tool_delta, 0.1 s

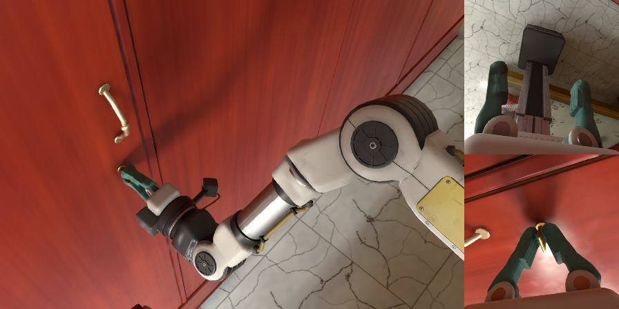R -151 726 411, -74 0 68, -1 100 -1, 3. L -70 621 80, 0 100 0, 56 0 83, 72. Camera 1816, 1 85 53, 100 -1 0

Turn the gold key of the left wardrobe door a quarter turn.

R499499500500500500512 L500500500500500500500
